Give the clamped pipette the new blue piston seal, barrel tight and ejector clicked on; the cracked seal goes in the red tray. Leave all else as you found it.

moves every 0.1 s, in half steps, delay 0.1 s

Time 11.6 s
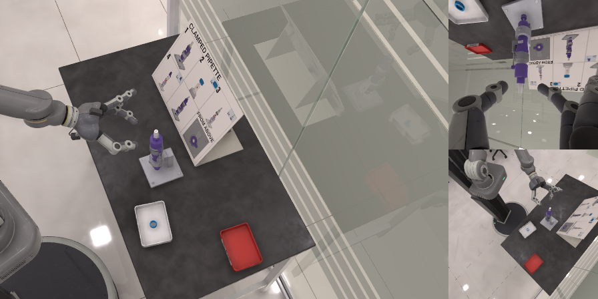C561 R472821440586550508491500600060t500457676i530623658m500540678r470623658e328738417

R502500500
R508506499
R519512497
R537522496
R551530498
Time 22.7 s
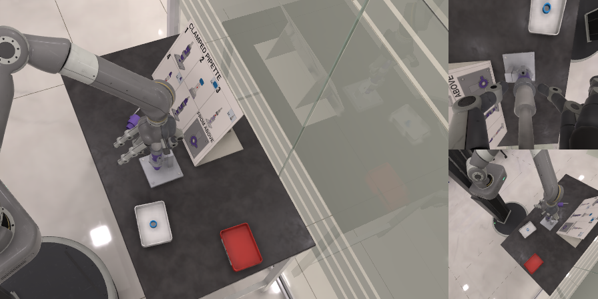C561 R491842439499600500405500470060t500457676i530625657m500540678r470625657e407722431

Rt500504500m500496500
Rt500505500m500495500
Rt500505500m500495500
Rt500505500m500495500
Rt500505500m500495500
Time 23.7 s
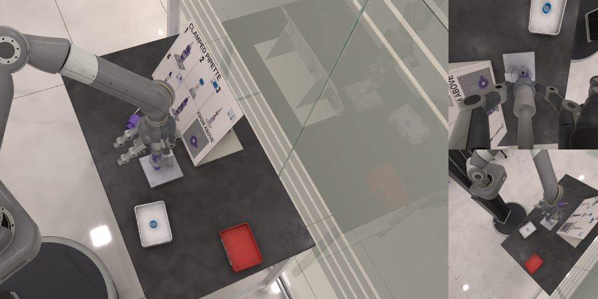C561 R491842439500600500405500470043t500468676i530625657m500534678r470625657e407722431

Rt500505500
Rt500504499i500499501m500493498r500499501
Rt500513495i500494505m500477493r500495505
Rt500522491i500493506m500464486r500493506
R500498500500496500500t500525490i500492506m500461484r500493506
R500498500500482500500t500525490i500492506r500492506
R500496500500464500500i500492506r500492506
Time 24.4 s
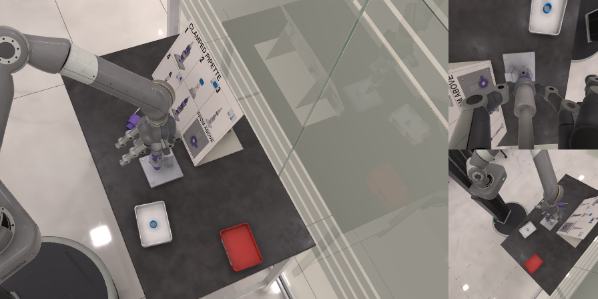C561 R491842439500600500405500469037t500472675i530618662m500532677r470619662e407722431

R500496500500434500500i500492505r500492506
R497498504500406500500i500492505m500463485r500492505
R495498503500392500500i500492505r500492505
R496498501500390500500i500492505r500493504
R494498499500392502500i500492505m500465486r500493504
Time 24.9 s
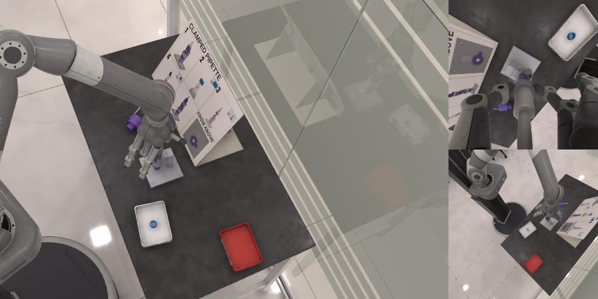C561 R492842439500600500446500416035t500471675i530607670m500529677r470607670e413715425

R494498499500392502500i500491504r500494503
R494498497502390502500
R493498493502392502500i500495502r500496502
R495498491500392500500r500496502
R495498491500392500500
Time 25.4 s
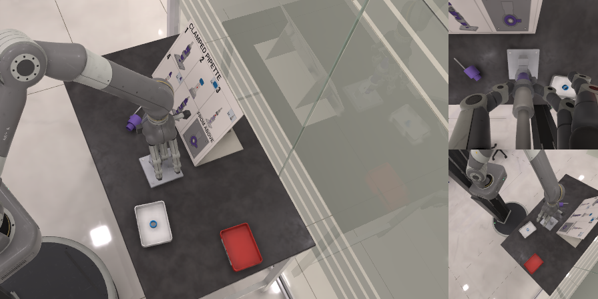C561 R492842440500600500546500411035t500470675i530595676m500529677r470599674e422708414

R496500489500392502500
R498500488500392502500
R500498486500392500500
R504498485498394500500
R506500485498394500500
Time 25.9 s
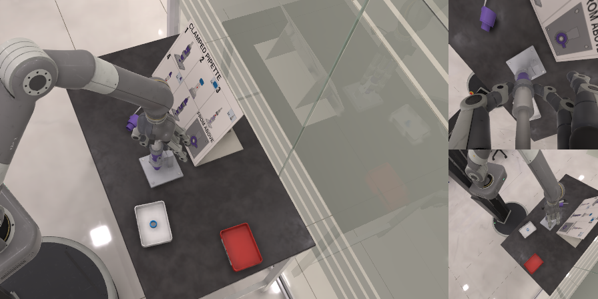C561 R490842441500600501600500496035t500470675i530594676m500528677r470596676e429704405

R508500485500394500500
R510500485500392500500
R512500486500392500500
R514500488500392500500m500465485r500498500
R516500490500392498500
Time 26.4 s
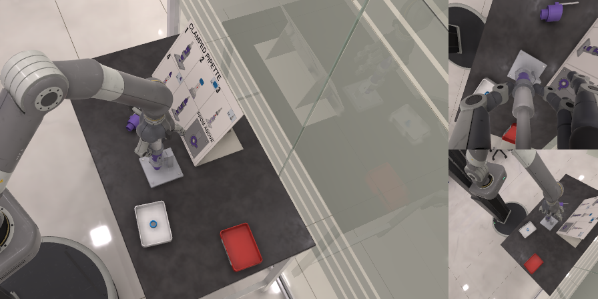C561 R489842440499600500555500584035t500470675i530594676m500529677r470596676e437702396

R517500493500394498500
R517500495500394498500
R517500497500392498500
R516500501500392498500
R516500502500392500500
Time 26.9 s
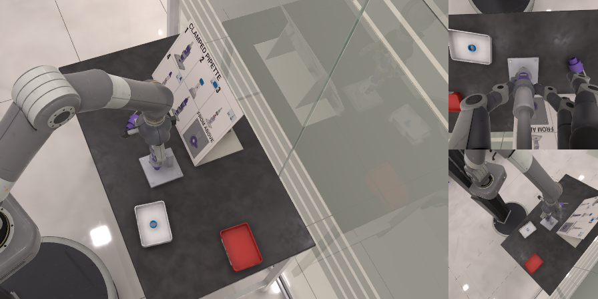C561 R489842439499600500456500590035t500471675i530594676m500529677r470594676e443702388

R514500504502392500500
R511500506502392498500
R509500507502392498500
R505500509500392498500
R503500509500400500500t500518494m500471490
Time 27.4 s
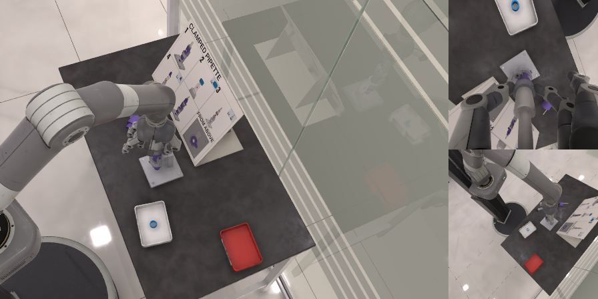C561 R491842438499600500400499507035t500472675i530594676m500530677r470594676e451705380

R501500508502438500500t500506499m500490498
R499500506502478500500t500499500m500501500
Rt500498500m500502500
Rt500497500m500503500
Rt500496500m500503500
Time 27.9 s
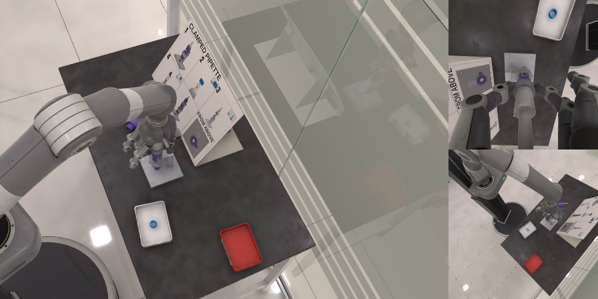C561 R491842439500600500409500459039t500470676i530594676m500533678r470594676e454706376

Rt500492500i500514493m500505500r500514493
Rt500492500i500520489r500520489
Rt500495500i500522486m500501500r500517490
Ri500516489r500518488
Ri500512491
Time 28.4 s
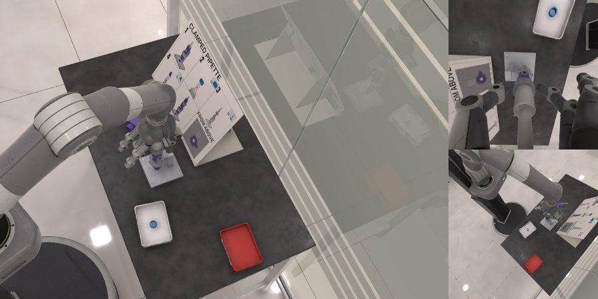C561 R491842439500600500409500460053t500462676i530612667m500538678r470611667e454706377

Rr500510492
Ri500504497
hold
hold
R500500500500516500500r500503497
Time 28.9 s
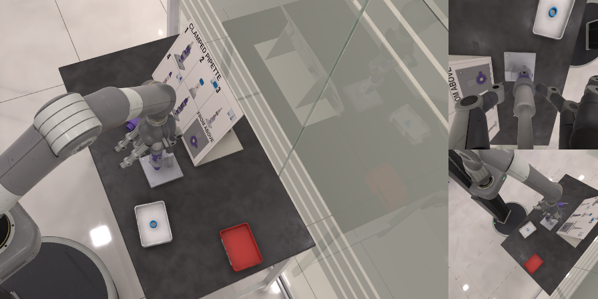C561 R491842439500600500409500460052t500462676i530624658m500537678r470621661e454706377

R500498500500538500500i500502498
R500498500500568500500r500503497
R500500500500594500500r500503497
R500500500500606500500
R500498500498606500500r500503497
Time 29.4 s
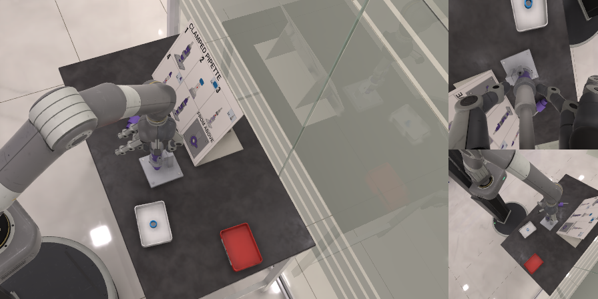C561 R491842439500600500400500509052t500462676i530623659m500537678r470619662e451705380

R500498500498606500500r500507494
R500500500500606500500r500507494
R500500500500606498500
R500500500500606500500e470494534
R498500500500606500500
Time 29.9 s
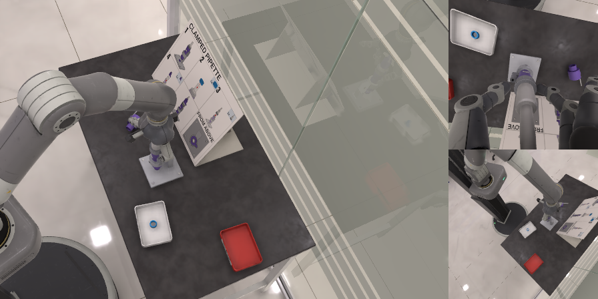C561 R491842439500600500457500590052t500462676i530623659m500537678r470624658e444703387

R500500500498606500500
R500500500498606500500
R500500500500606500500
R500500500500606500500
R500500500500606500500
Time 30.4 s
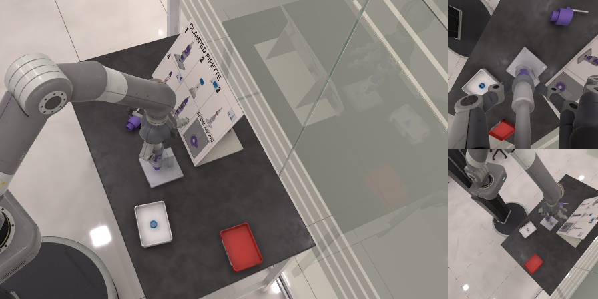C561 R491842439500600500557500582052t500462676i530623659m500537678r470625657e437702396

R500500500500606498500
R498500500500606498500
R498500500500604500500
R500500500500604500500
R500500500498606500500
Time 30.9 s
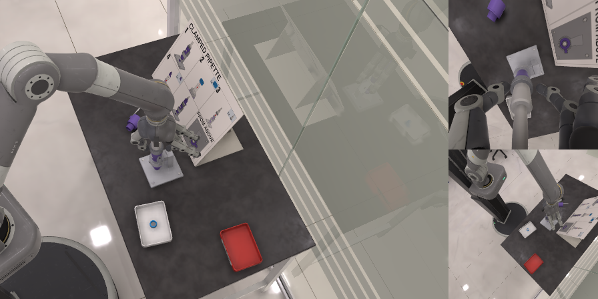C561 R491842439500600500600500493052t500462676i530623659m500537678r470625657e430703404

R500500500500606500500
R500500500500606500500
R500500498500606500500
R500500500498606500500
R500500500498604500500
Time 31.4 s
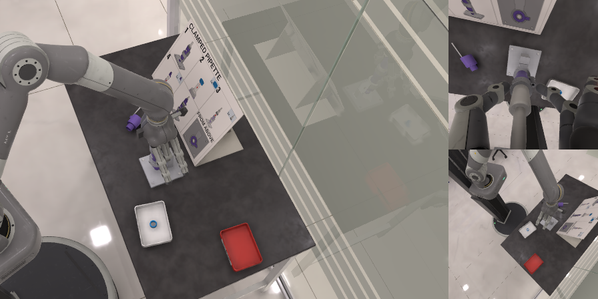C561 R491842439499600500544500410052t500462676i530623659m500537678r470625657e422707413

R500500502500606498500
R500500500500606498500
R500500500500606500500
R500502500500606500500
R500502500498606500500
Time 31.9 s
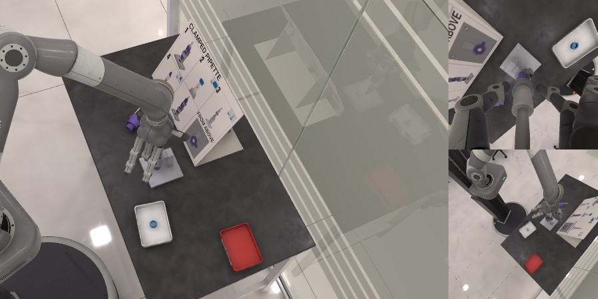C561 R491841439500600500445500416052t500462676i530623659m500537678r470625657e413714424

R498500500498598500500
R500500500500558500500
R502500498500518500500
hold
R500500500t500504500i500502498m500497500
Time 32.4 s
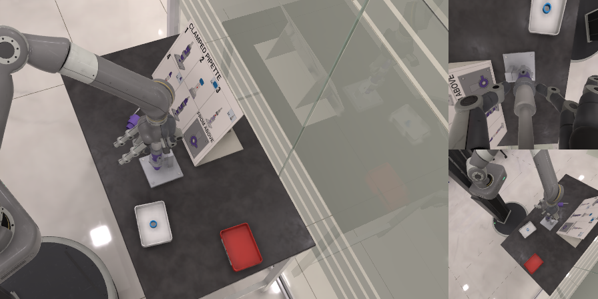C561 R491842439500600500404500470052t500462676i530623659m500537678r470625657e408721431

Rm500496500
Rt500504500
Rt500505500m500496500
Rm500501500
Rt500504500
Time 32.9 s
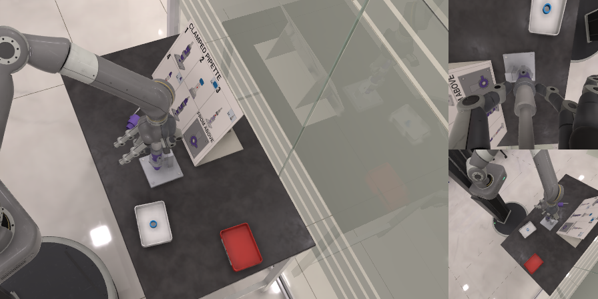C561 R491842439500600500405500470045t500466676i530622660m500534678r470625657e408721431

Rt500504500
Rt500504500
Rt500504500
Rt500503499m500494499
Rt500512496i500499500m500479494r500497503
Rt500521492i500496503m500466488r500493506
R498500500500498500500t500524490i500493506m500463485r500491508
R500498500500484500500t500525490i500494505m500463485r500492507
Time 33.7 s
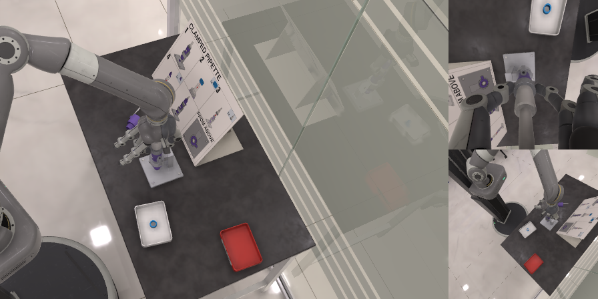C561 R491842439500600500405500470037t500472675i530618663m500532677r470622659e408721431

R500498500500464500500i500495503m500463486r500492506
R498498500500432500500i500496503r500492506
R498498500500406500500i500497502r500494504
R498498500500396502500t500525491m500464486r500495503
R498498498500392502500
